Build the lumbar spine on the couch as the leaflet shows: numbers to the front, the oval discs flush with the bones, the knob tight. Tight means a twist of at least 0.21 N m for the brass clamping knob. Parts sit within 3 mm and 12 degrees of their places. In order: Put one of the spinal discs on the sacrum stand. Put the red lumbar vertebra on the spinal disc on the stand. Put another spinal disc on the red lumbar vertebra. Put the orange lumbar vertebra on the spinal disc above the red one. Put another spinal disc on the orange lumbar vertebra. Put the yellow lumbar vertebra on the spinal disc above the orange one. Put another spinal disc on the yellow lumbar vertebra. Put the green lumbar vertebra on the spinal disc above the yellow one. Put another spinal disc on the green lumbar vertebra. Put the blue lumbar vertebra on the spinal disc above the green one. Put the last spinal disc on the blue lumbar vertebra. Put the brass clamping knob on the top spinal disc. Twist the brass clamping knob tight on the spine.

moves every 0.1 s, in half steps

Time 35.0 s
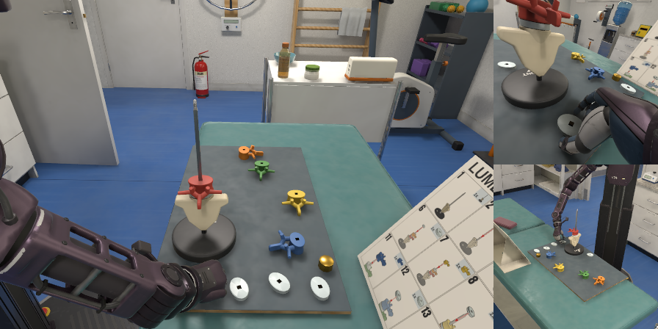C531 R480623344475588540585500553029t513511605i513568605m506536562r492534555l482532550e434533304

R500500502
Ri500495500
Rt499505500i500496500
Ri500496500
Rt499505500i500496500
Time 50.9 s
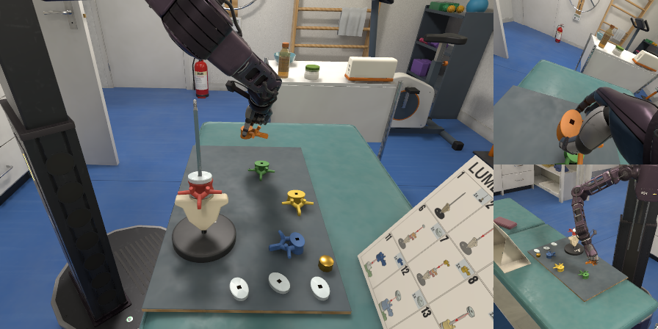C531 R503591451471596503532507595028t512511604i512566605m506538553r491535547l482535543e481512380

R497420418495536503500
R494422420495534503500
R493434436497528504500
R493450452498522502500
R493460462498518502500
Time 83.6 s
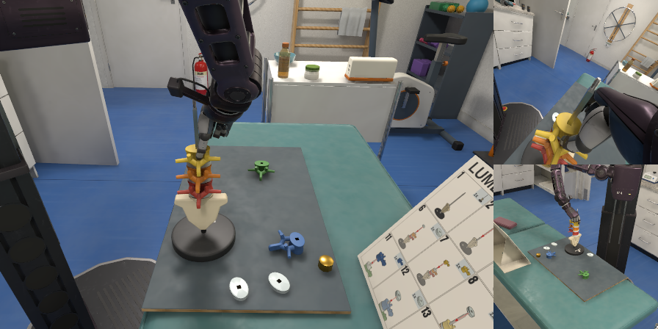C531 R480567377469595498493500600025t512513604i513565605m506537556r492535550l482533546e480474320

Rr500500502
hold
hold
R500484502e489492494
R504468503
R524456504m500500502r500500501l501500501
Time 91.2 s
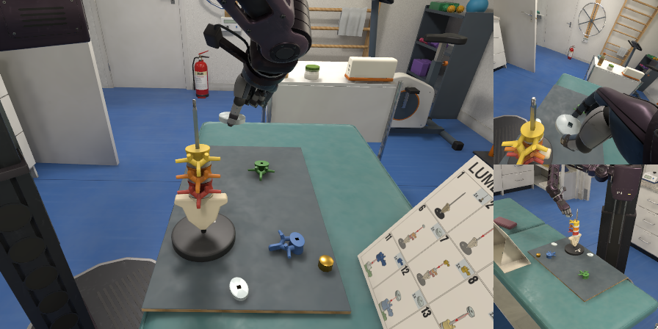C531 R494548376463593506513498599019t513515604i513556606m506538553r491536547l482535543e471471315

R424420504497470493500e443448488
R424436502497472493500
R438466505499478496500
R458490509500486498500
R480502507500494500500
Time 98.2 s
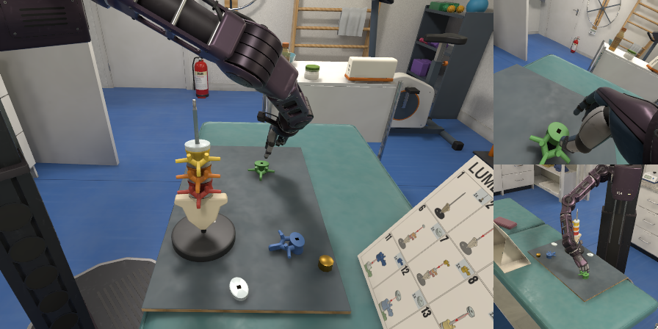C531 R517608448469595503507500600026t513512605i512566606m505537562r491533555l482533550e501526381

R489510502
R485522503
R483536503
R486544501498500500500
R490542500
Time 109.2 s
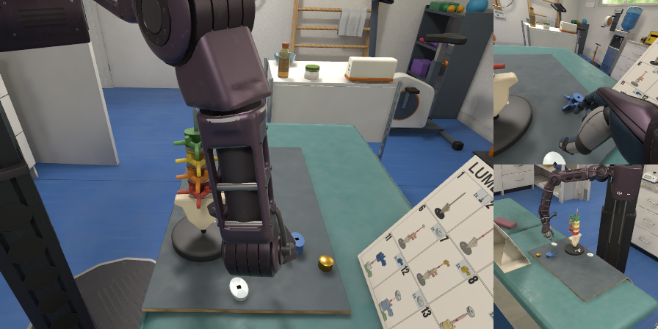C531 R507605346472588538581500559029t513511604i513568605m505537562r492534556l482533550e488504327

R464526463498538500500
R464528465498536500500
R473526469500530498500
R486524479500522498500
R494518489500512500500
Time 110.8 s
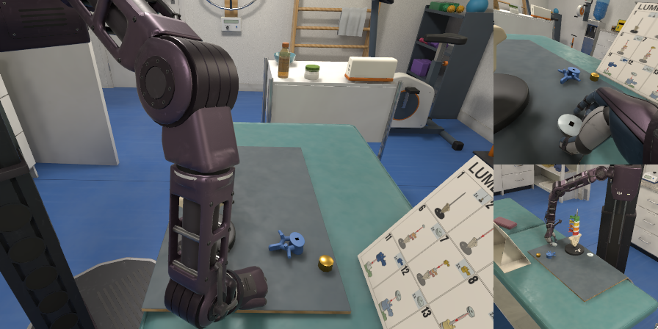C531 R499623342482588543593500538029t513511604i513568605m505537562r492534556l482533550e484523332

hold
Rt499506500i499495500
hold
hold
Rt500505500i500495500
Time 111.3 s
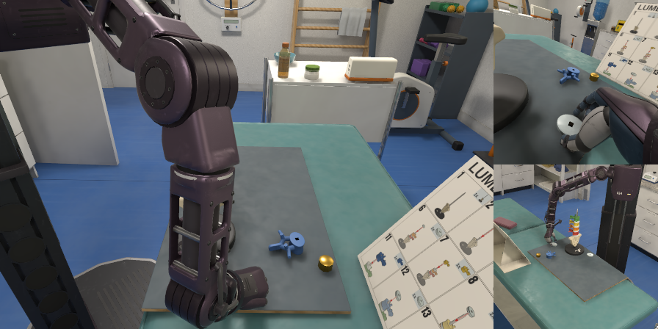C531 R500623342482588543593500537023t513515604i513565606m505537562r492534556l482533550e484523332

Ri500495500
Rt500504500i500494500
Rt500504500i500494500
Rt500504500i500493499
Rt500501500i500496499
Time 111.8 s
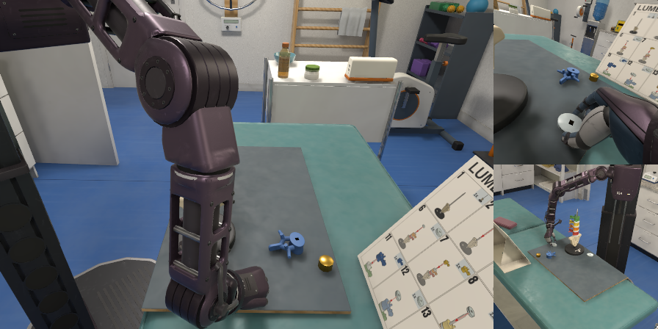C531 R500623342483588543593500537019t513519605i513563606m505537562r492534556l482533550e484523332

Rt500506499i501490498m500500499r500500499l501500499
Rt500511497i501485497m500500497r500500497l501500498
Rt500514496i502483496
Rm500500497l501500498
Rt501515497i502483496m500500497r500500498l500500498
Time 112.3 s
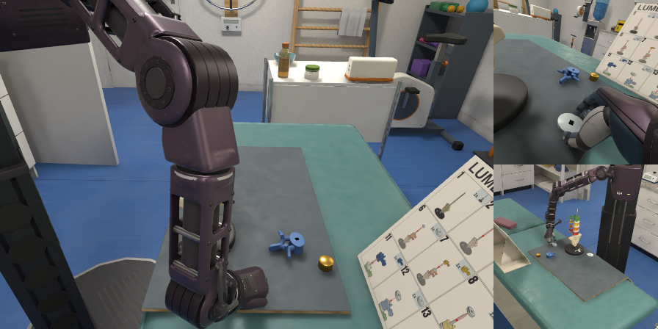C531 R500623342483588543593500537017t513520604i513561605m505537558r492534553l483533548e484523332

Rr500500498l500500498
hold
Rm500500497r500500498l500500498
hold
R498498502t501514496r499500498l500501498
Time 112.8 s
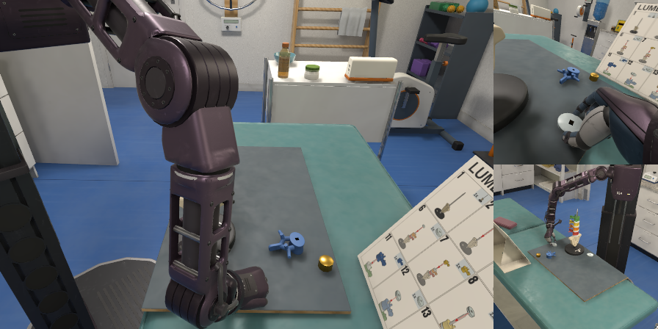C531 R500623342482588543593500537016t513520604i512561605m505537554r492534550l482533545e484523332

R498488502m500501498r499500498
R498472502500498500500t501512497i502485497r500501498
R498448502500492498500t500508498i501491498l500501499
R496428499500482498500i501492499r500501499
R492410499500474498500t501509498i502490498r500501499
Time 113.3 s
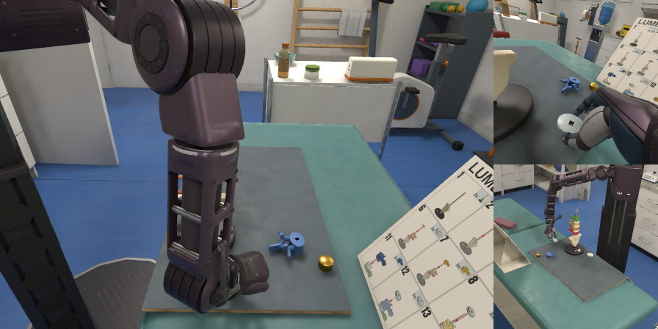C531 R499612341480589541589499545018t512519604i512561606m505538553r492535548l482535543e486513328

R486398497500468498500t501512498i502489498
R484392501501468496500t501513497i501487497
R481390505501466496500t501514497i501485497
R482390509503466496500t502515496i502484496
R481392513502466498500
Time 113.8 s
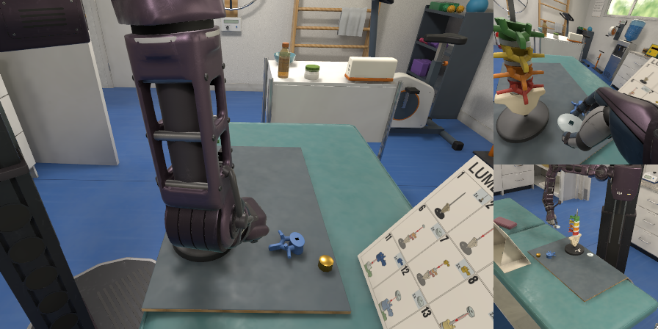C531 R494584342472590534573496568017t513519604i512560606m505538553r492536547l482535543e480485318

R480392521502464500500
R479394527502464500500t501515496
R480398533502464500500
R479404539502462500500
R479410547500462502500
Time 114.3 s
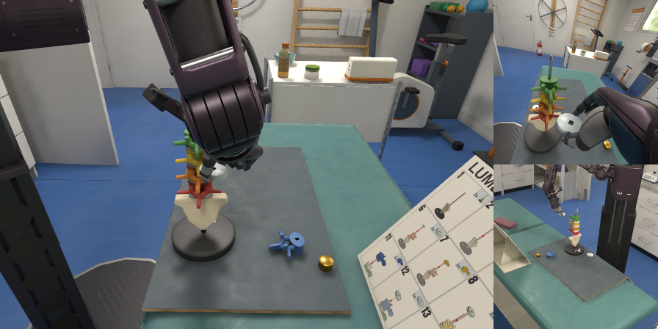C531 R489559349463590524547496588017t513519604i513560606m505538553r492536547l482535543e473462319

R480418553499462504500
R479426559499462504500
R480436563499464504500
R479446569499464504500
R480454576497464504500
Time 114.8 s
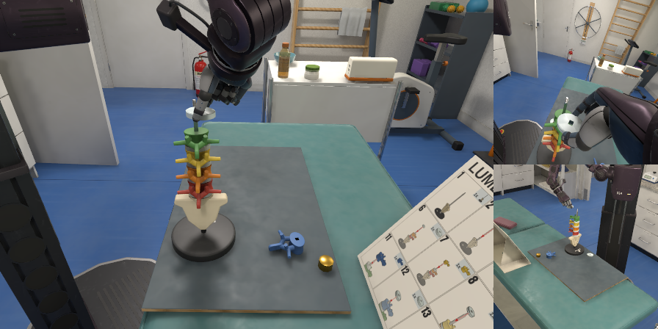C531 R483542364456589509516498599017t513519604i513560606m505538553r492536547l482535543e473446329

R480468578497464504500
R481480572497468504500
R486490552500478502500t500513497i501487497r499501499
R490494531500486502500t501515496i502485496
R494498513t501513497i502487497
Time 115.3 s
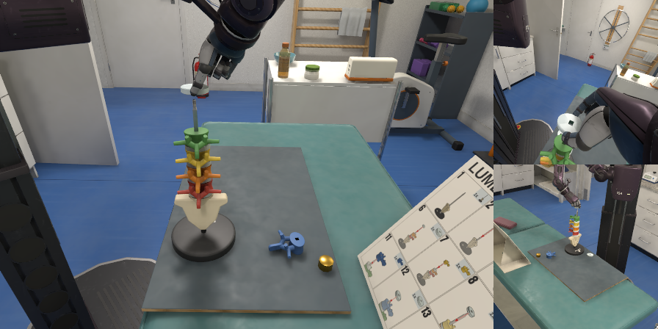C531 R479538377453588497494501600017t513519604i513560605m505538553r491536547l482535543e478442338

Rt500509498i501491498
Rt500507499i500493499m500500501r500500501
hold
Rr500499501l500500501
R499504504500498500500m500500501
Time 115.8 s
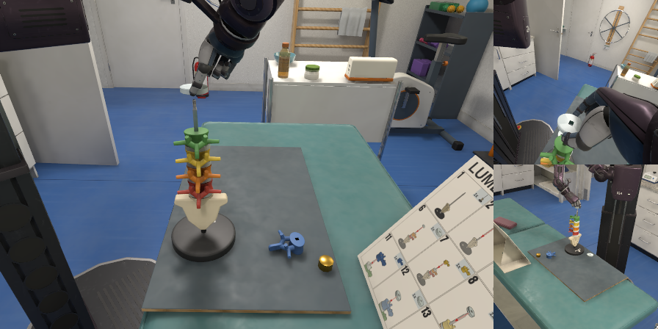C531 R479538377453588497494500600018t513519604i512561606m505538554r491536548l482535544e478442338

R499512504500494500500
R499522504500492500500
R500528502
R500532502
R498536502500498498500
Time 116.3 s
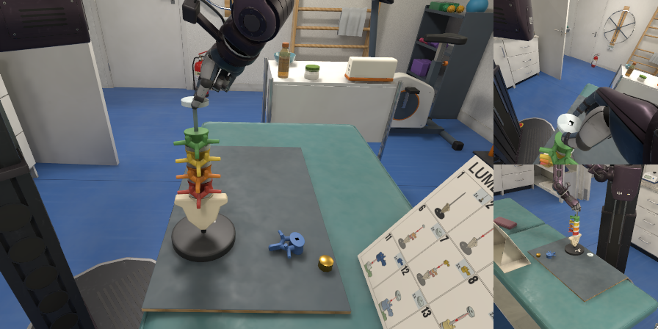C531 R479544377453588495490500600018t513518604i512561606m505538554r491535548l481535544e482447338

R498542502500494498500
R499552504500490500500
R499550504500492500500
R499536504t500509498i502492498
R500518502t500505499i501496499
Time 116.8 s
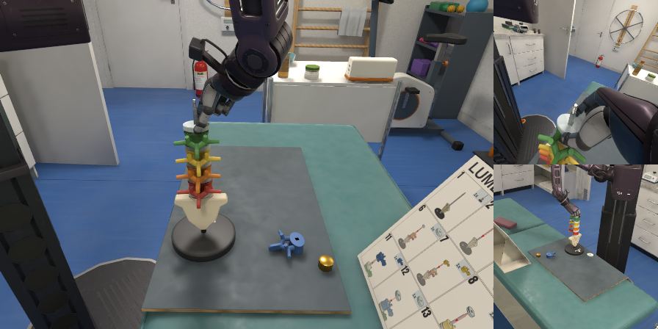C531 R479555377453588493485500599018t513518605i512560606m505538554r491535548l481535544e489458336

R500506502t499500500i499500500
R500502502498498500500t500498500i499503500
Rt500496500i500504500
R500500502500500500500t500494500i501507500m500499502r500500502l500500501
Rt500496500i501505500m500499504l500499503
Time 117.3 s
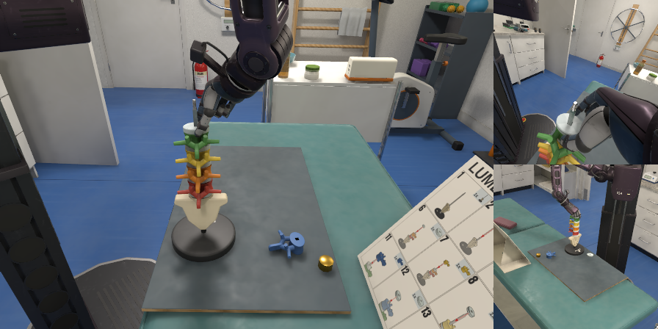C531 R479556377454588492484500599026t513513605i512566606m505537555r491535549l481535544e489459336

Ri500502500m500500505r500499505
Rm500500505l501499504
Ri500499500m500500504r500500503
Rr500500502l501499502
Rl500500501
Rl500500501
Rr500500501
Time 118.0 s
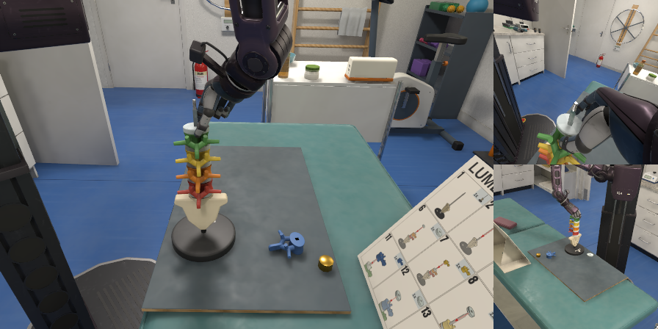C531 R479556377454588493484500599027t513512605i513567606m505537562r491534554l482533550e489459336

R498496502
R498484502
R502472502
R521460506r500499500
R541456510t500501500i500499500
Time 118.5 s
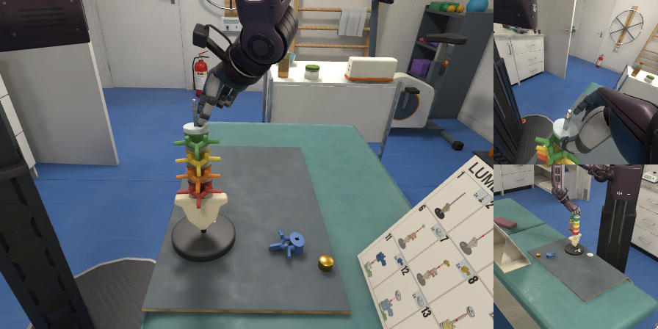C531 R482550378454588492484500599027t513512605i513567606m505537562r491534555l482533550e488454338

R555462512500504500500t500506499i500494499
R557476512500510498500t500501500i500499500
R554496514499522496500t500501500
R550512517499532494500t500499500i500502500
R547530521499536494500
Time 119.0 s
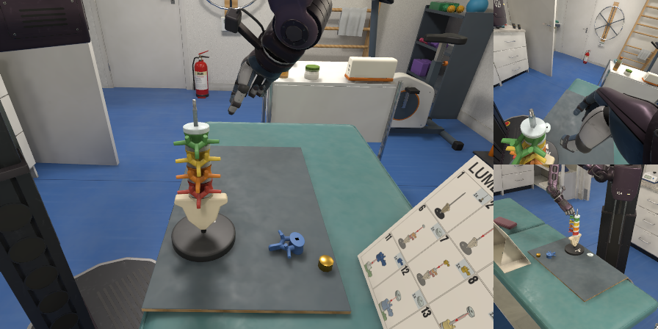C531 R496547381455590500501501600024t513514604i513565605m505537562r491533555l482533550e488453339

R547542523499538492500
R545552520497538493500
R543558518497538493500
R542564516495538493500
R539566511496538491500
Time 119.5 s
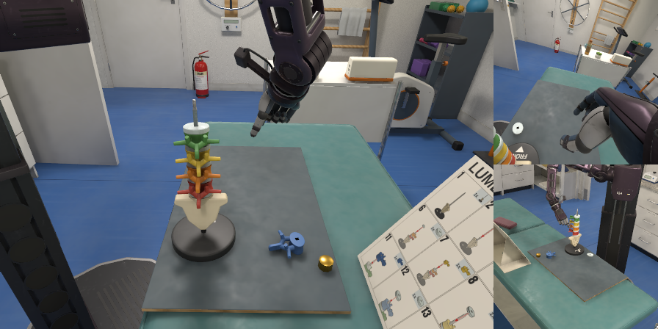C531 R508562386462592511534503594024t513514604i513565605m505537562r491533555l482533550e491466335

R535566507496536491500
R534566502496536491500
R533568498495538493500
R532568494495538493500
R528566489495538493500
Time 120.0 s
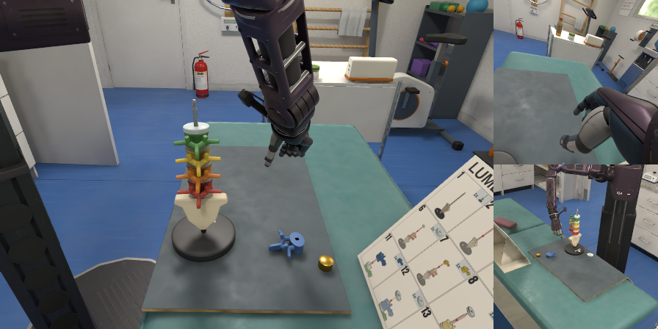C531 R517579386472594519563503578024t513514604i513565605m505537562r491533555l482533550e492482330

R526564482496538491500
R524562480493536493500
R522558478493536493500
R522558469493536493500
R521554465493538493500
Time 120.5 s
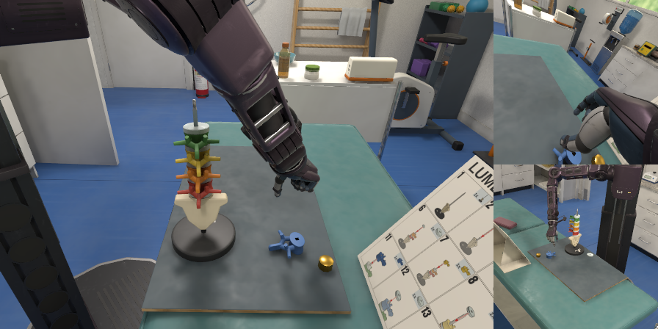C531 R524595379485596521585502553024t513514604i513565605m505537562r491533555l482533550e486500324

R519552461491538492500
R519548463491536492500
R519544465493534495500
R520538469493532495500
R516526479492524497500
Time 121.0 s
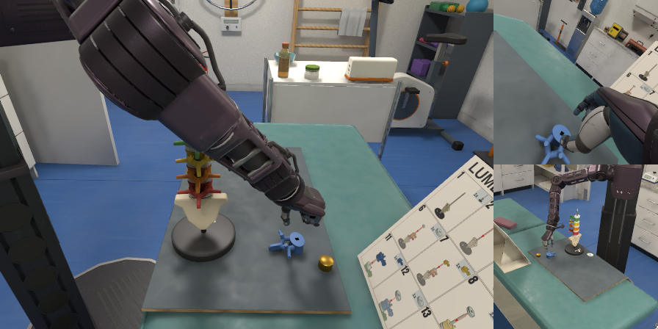C531 R530606370495598518597500525024t513514604i513565605m505537562r491533555l482533550e477515322

R510516490494516499500
R505508497498508500500
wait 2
R500498502
hold
R499504504
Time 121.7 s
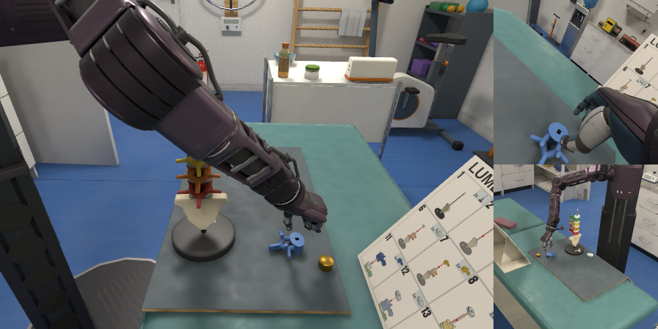C531 R531608369496598517598500520024t513514604i513565605m505537562r491533555l482533550e476518323

R499516508
R499530508
R499542508
R499544506
R499538506
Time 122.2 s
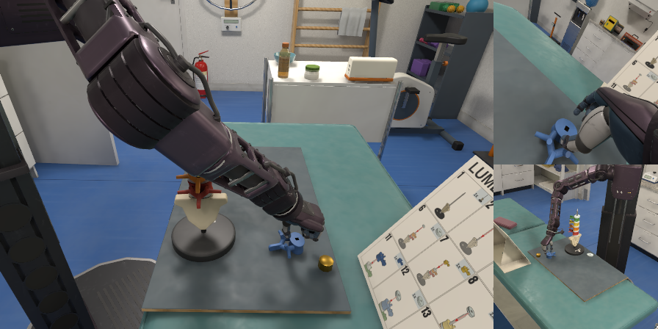C531 R531616370496598517598500520024t513514604i513565605m505537562r491533555l482533550e474525326

R499524504
R500510502
hold
hold
Rt500505500i500495500
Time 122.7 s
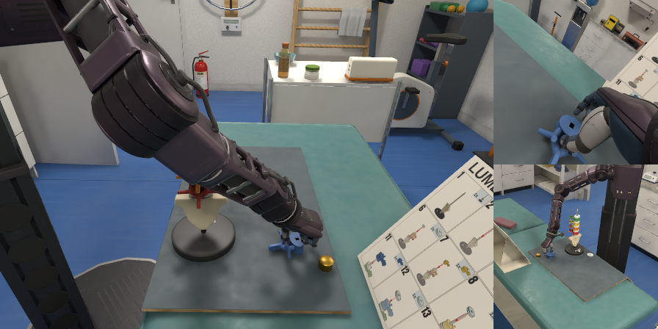C531 R531619370496598517598500520025t513514604i513565605m505537562r491533555l482533550e474528328

hold
hold
Rt500504500i500496500
Ri500496500
Rt500499500i500498500
Rt500505499i501495499
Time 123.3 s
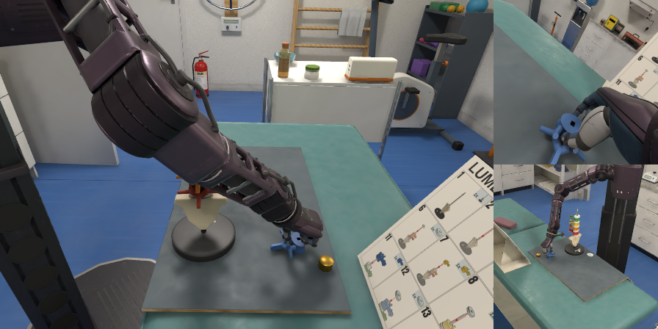C531 R531619370496598517598500520018t513518604i513560605m505537562r491533555l482533550e474528328

Rt500512497i501489497m500500498r500500498l501500498
Rt501517496i502485496m500500497
Rr500500497
Rt502516496i502485496m500500497l501500498
Rr500500498
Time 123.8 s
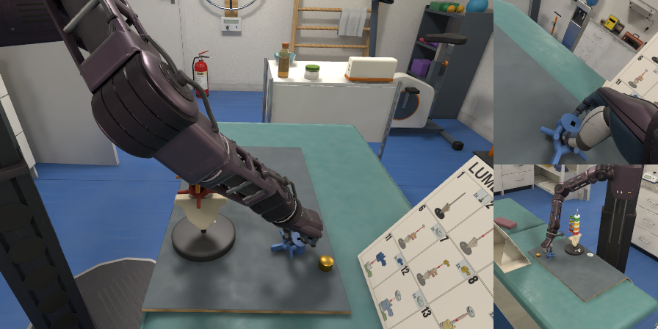C531 R531619370496598517598500520015t513520604i513559605m505537558r492533552l483533547e474528328

Rm500500497r500500498l500500498
Rr500500498l500500498
hold
Rm500500498r500501498l500501498
R500494502
R500482502
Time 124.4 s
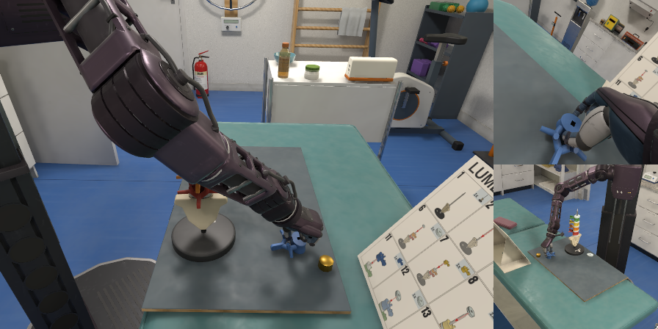C531 R531619370496598517598500520015t513520604i513559605m505537554r492534549l482534544e474528328

R498472500m500501498r500501499l500501499
R498468500
R500476502
R500486502
Rr500501499
